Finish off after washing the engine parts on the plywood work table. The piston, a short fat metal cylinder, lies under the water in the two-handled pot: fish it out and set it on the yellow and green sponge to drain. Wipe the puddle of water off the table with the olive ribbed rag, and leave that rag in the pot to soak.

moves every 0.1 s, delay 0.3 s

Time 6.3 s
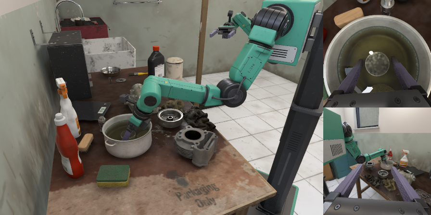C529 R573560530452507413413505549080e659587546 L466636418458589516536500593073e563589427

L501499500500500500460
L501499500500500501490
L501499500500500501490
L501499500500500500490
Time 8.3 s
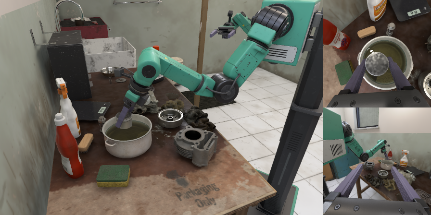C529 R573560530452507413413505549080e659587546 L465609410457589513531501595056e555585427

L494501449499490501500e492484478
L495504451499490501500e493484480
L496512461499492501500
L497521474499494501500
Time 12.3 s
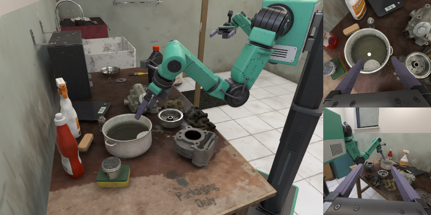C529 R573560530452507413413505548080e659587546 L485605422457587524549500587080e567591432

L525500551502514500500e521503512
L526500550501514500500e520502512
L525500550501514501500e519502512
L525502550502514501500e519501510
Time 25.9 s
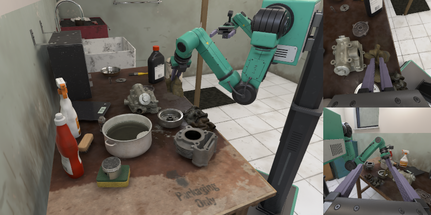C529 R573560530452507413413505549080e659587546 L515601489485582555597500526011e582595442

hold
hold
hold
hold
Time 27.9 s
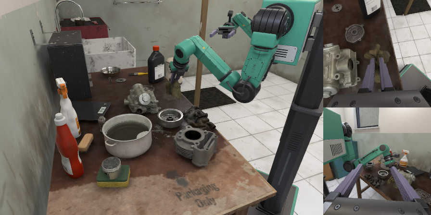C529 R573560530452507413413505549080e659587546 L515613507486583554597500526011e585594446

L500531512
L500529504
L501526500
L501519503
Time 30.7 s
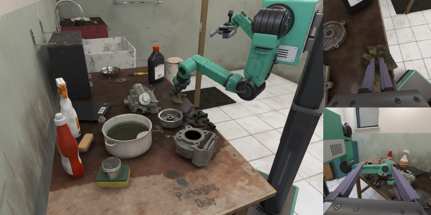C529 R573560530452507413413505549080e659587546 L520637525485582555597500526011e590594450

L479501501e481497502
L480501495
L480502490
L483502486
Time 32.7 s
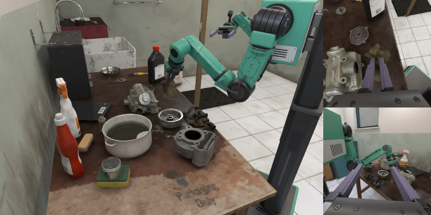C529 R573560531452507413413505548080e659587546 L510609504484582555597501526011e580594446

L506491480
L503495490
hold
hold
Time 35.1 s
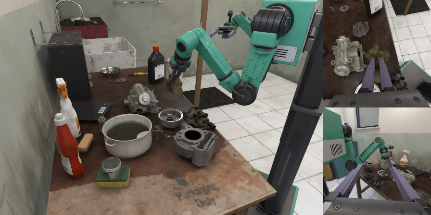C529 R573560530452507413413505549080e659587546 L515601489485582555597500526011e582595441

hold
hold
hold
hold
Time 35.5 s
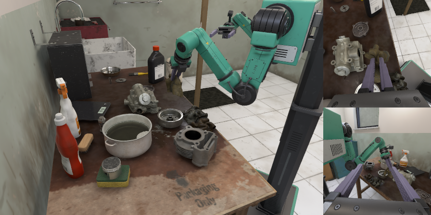C529 R573560530452507413413505549080e659587546 L515601489485582555597500526011e582595441

hold
hold
hold
hold
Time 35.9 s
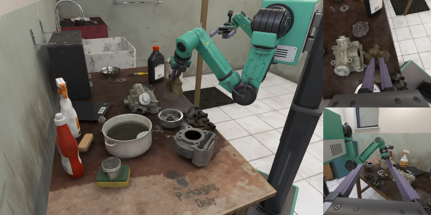C529 R573560530452507413413505549080e659587546 L515601489485582555597500526011e582595441

L495498492500497500500
L489496484500494500500
L482494474500490500500
L477493466500487500500
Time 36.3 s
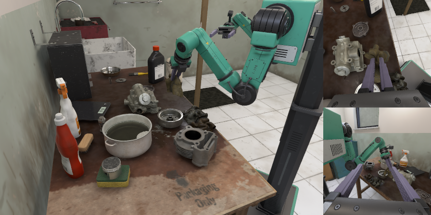C529 R573560530452507413413505549080e659587546 L515601489485582555597500526011e582595441

L472492460500485501500
L470492457500483501500e485498493
L469493456499482500500e484497491
L469493455499482500500e483496492
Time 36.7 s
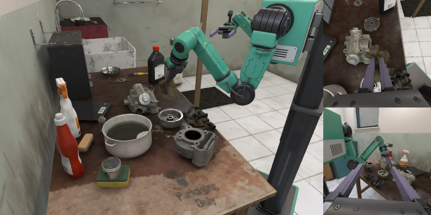C529 R573560530452507413413505549080e659587546 L506598477477582552591500541011e579594441

L469494455500482501500e483495492
L469495455500482501500e484495492
L469496454500481501500e483494491
L470497454499481501500e483493490
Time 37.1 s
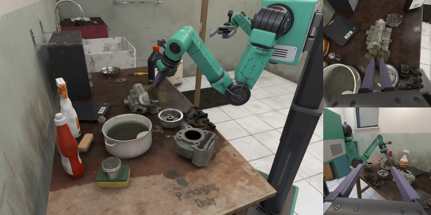C529 R573560530452507413413505549080e659587546 L493596458465582545579500562010e572593438

L470497454499482501500e483493489
L470498454499482501500e483491489
L472500456500482501500e485491490
L475503461500483501500e488493491
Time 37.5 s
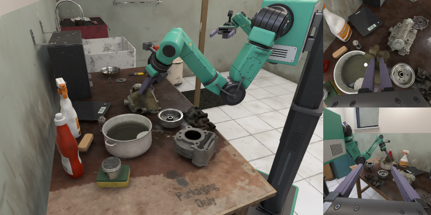C529 R573560530452507413413505549080e659587546 L480595439454582535560500580010e565591434

L482511471499488500500
L489519482499493501500
L495525491499496501500
L499529497
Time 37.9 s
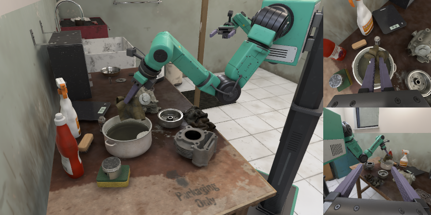C529 R573560530452507413413505549080e659587546 L468596421447582523540499592010e558587430

L501530499
L501529500
L502529500
L501529500e510504499
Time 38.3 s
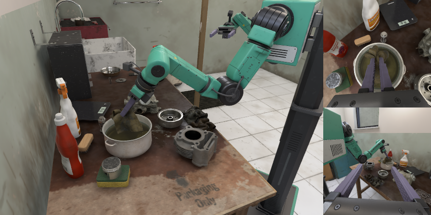C529 R573560530452507413413505549080e659587546 L466607418446582521536500593010e560588429

L501530500
L501528499
L502523500
L502516500
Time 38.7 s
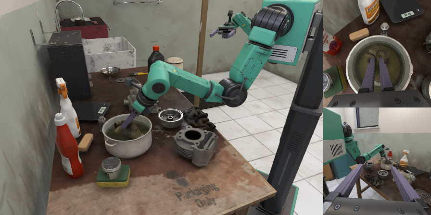C529 R573560530452507413413505549080e659587546 L466620418446582520536500593010e564590430

L501508500
hold
L501499500
hold
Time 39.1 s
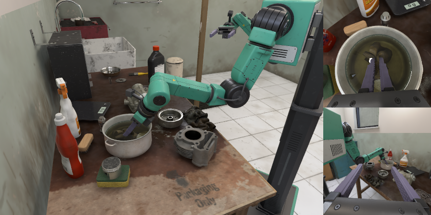C529 R573560530452507413413505549080e659587546 L466629418446582520536500593010e567591430

hold
hold
L501499500
L501499500500499500500
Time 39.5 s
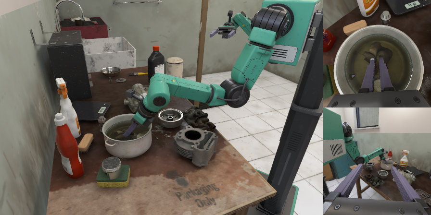C529 R573560530452507413413505549080e659587546 L466630418446582520536500593010e567591431

hold
hold
L501499500500500500540
L501499500500500500540
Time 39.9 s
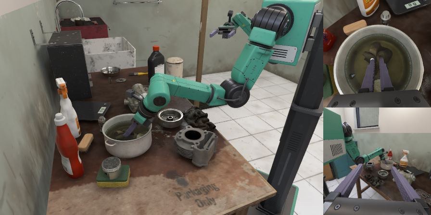C529 R573560530452507413413505549080e659587546 L466630418446582520535500593010e567591431

L501499500500500500540
L501499500500500500540
L501499500500500500514
hold
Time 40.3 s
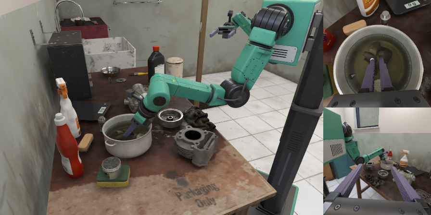C529 R573560530452507413413505549080e659587546 L466630418446582520536500593025e567591431

hold
L500500499
L501495499
L503485499
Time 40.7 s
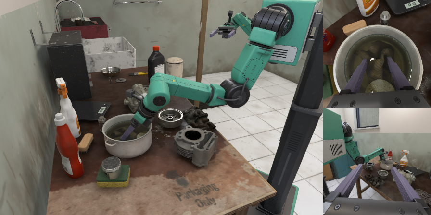C529 R573560530452507413413505549080e659587546 L466630418446582520536500593055e567591431

L505474499
L507465498
L508459497e496498495
L510458496e495497494
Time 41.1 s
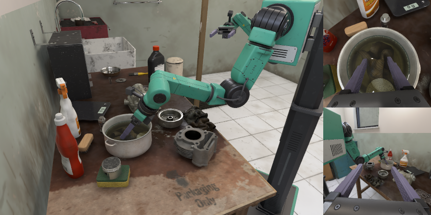C529 R573560530452507413413505548080e659587546 L467626418446582520536500593055e567591431

L513458495e494496495
L515459494e493496496
L514465495e493496496
L510474496
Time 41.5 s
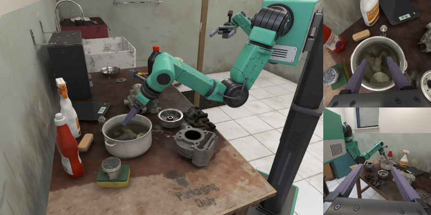C529 R573560530452507413413505548080e659587546 L470609417446582520536501593055e565590429

L506484497
hold
hold
hold
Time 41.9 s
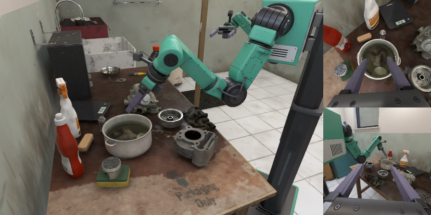C529 R573560530452507413413505548080e659587546 L475596415446582520536501593055e563589428

hold
L502499500
hold
hold
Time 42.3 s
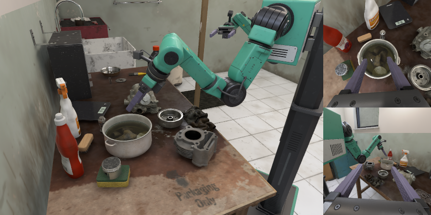C529 R573560530452507413413505549080e659587546 L475595415446582520536500593055e562588428

hold
hold
hold
hold
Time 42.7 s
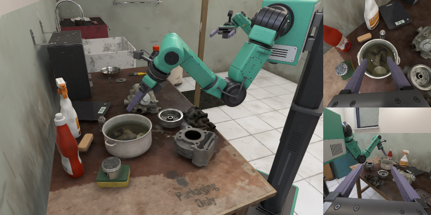C529 R573560530452507413413505549080e659587546 L475595415446582520536500593055e562589428

hold
hold
hold
hold
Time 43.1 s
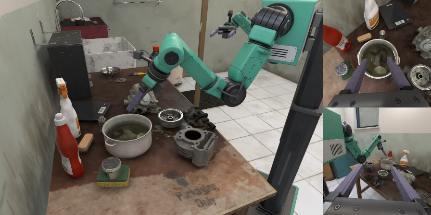C529 R573560530452507413413505549080e659587546 L475595415446582520536500593055e562589428

hold
hold
hold
hold
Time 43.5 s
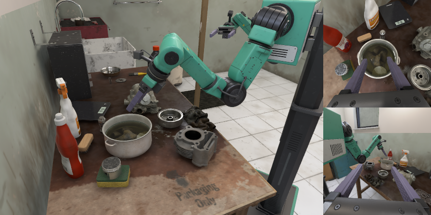C529 R573560530452507413413505549080e659587546 L475595415446582520536500593055e562589428

hold
hold
hold
hold
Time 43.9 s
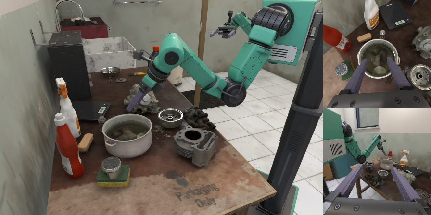C529 R573560530452507413413505549080e659587546 L475595415446582520536500593055e562589428

done
